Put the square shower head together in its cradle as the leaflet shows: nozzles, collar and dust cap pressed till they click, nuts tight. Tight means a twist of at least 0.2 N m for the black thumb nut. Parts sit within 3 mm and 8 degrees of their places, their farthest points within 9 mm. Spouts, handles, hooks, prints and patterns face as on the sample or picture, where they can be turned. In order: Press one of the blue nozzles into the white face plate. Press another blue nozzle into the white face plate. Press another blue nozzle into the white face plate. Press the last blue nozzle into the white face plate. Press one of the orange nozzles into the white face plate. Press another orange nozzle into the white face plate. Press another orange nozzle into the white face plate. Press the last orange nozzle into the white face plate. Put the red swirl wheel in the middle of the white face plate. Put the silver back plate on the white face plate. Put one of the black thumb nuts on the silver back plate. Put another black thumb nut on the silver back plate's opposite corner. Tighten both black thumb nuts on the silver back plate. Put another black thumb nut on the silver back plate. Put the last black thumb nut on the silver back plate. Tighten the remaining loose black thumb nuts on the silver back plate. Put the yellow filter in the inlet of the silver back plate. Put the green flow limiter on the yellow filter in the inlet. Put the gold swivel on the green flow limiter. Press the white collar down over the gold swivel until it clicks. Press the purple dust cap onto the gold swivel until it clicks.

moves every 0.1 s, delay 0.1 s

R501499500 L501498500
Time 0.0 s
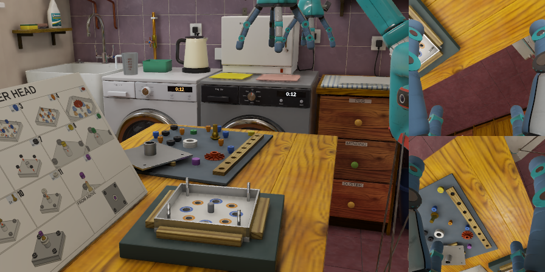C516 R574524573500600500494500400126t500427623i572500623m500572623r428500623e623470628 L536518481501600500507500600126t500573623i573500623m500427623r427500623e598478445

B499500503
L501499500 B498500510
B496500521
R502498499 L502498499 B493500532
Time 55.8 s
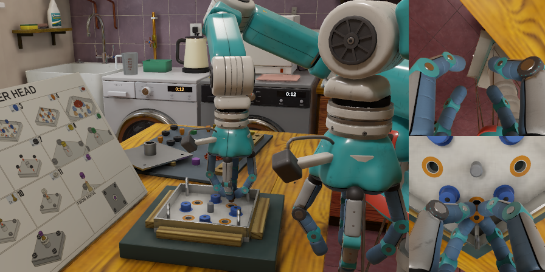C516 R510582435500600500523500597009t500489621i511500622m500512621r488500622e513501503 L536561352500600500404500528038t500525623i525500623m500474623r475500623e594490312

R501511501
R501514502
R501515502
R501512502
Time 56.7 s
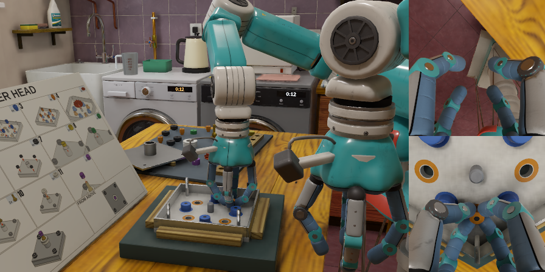C516 R511586436500600499523501597009t500489621i511500622m500512621r488500621e512503503 L536561352500600500404500528038t500525623i525500623m500474623r475500623e594490312

R501498500t500498499i502500499m500502499r498500499
R501498500t500498499i502500499m500502499r498500499
hold
R500496500t500499500
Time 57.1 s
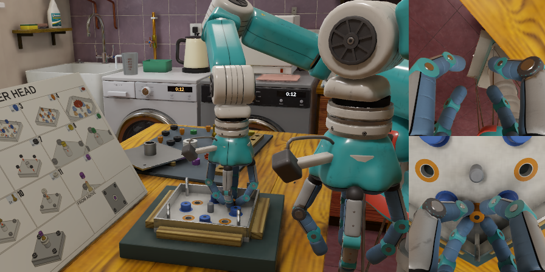C516 R511586436500600500523500597015t500486621i514500622m500515621r485500622e512503503 L536561352500600500404500528038t500525623i525500623m500474623r475500623e594490312

R501488500i502500500
R500479502t500496501i505500501m500504501r496500501
R498469511500499501500t500495501i506500501
R494464521t500495501m500504501r496500501
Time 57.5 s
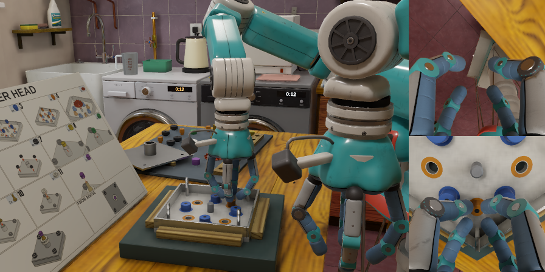C516 R510581436500600500523500597018t500485621i516500622m500516621r484500622e513501504 L535561352500600500404500528038t500525623i525500623m500474623r475500623e594490312

R489473536500498500500t500497501i503500501m500503501r497500501
R484489548500497500500e507496546
R482498554500497500500
R482499554501497500500
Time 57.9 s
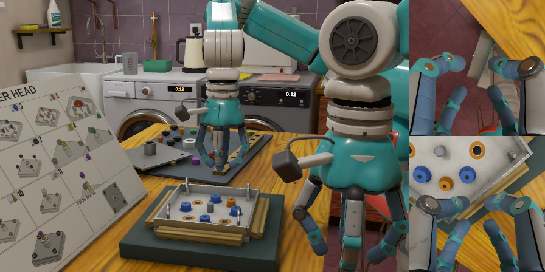C516 R505571450500600500520500598027t500480623i520500623m500520623r480500623e516497519 L536561352500600500404500528038t500525623i525500623m500474623r475500623e594490312

R483499553501496500500
R483499553500496500500
R482500553500497500500e517507541
R482500553500497500500e519506537
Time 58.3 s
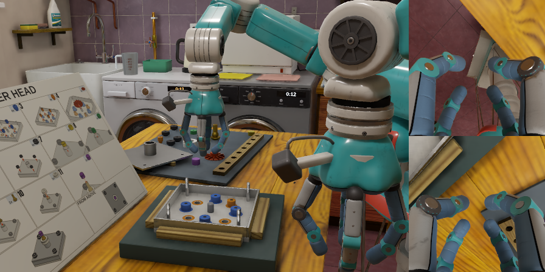C516 R497571473500600500515500599027t500480623i521500623m500520623r480500623e521500540 L535561352500600500404500528038t500525623i525500623m500474623r475500623e594490312

R483499552500497500500
R482499554501497500500
R482499554501497500500
R482499552500497500500
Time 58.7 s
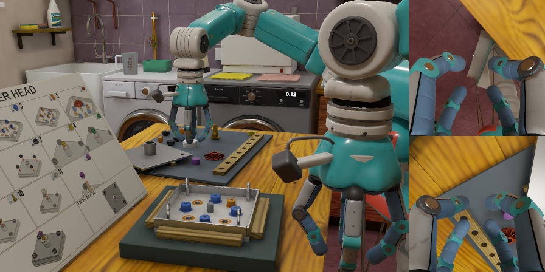C516 R489571496500600500511500599027t500480623i521500623m500520623r480500623e530503556 L536561352500600500404500528038t500525623i525500623m500474623r475500623e594490312

R482499553500497500500
R482499553500497500500e516505517
R482499552500497500500e513503513
R482499552500497500500
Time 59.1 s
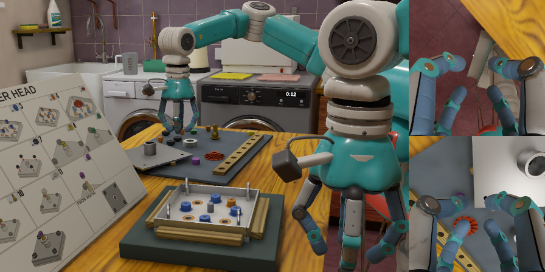C516 R481572519500600500506500600027t500480623i521500623m500520623r480500623e537507565 L536561352500600500404500528038t500525623i525500623m500474623r475500623e594490312

R482500553501497500500
R482499553501496500500
R482499552500496501500
R482501552500497501500
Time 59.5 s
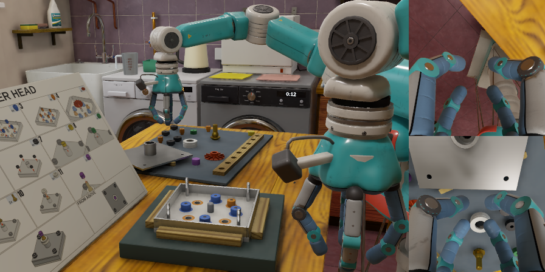C516 R473572542501600500502500600027t500480623i521500623m500520623r480500623e540509569 L536561352500600500404500528038t500525623i525500623m500474623r475500623e594490312

R485511546500497500500
R487521537
R492525522
R497521508
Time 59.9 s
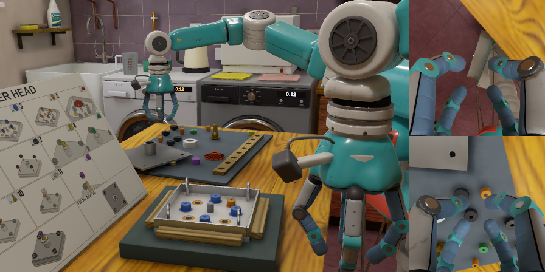C516 R466577562501600500498501600027t500480623i521500623m500520623r480500623e538513569 L536561352500600500404500528038t500525623i525500623m500474623r475500623e594490312

R500512502
Re500499499
hold
hold
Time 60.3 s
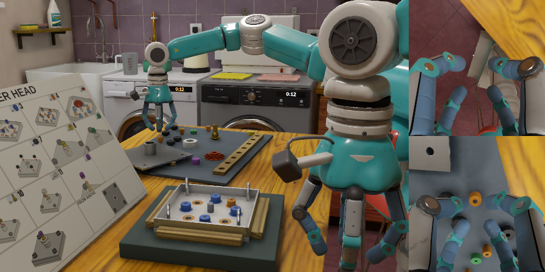C516 R465583564500600500498500600027t500480623i521500623m500520623r480500623e537515569 L536561352500600500404500528038t500525623i525500623m500474623r475500623e594490312

R501505498
R501513498t500504500i496500500m500497500r503500500
R501516498i495500500m500496500r504500500
R501513499t500504500i495500500r504500500
